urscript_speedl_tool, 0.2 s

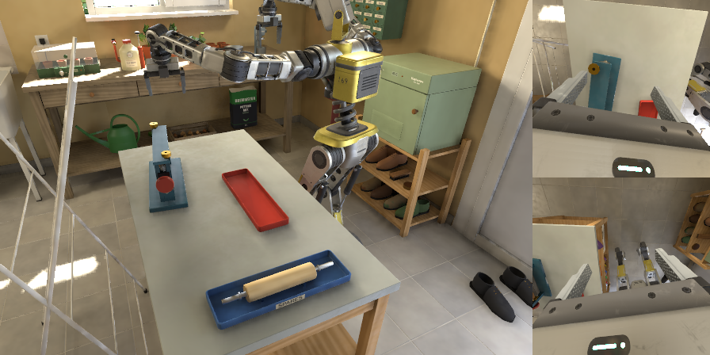R 14 308 1773, 0 100 0, 77 0 64, 110. L -370 397 1303, -5 97 24, 97 -2 25, 110. Base. Camera 720, 0 51 86, 100 0 0

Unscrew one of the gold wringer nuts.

speedl(in_tool([0.000, 0.000, 0.000, 0.00, 0.00, 0.00]), a=5) # right
rq_move(0) # right
speedl(in_tool([-0.069, -0.067, 0.121, -0.13, -0.02, 0.71]), a=5) # left
rq_move(0) # left
set_base([0.000, 0.000, 0.00])
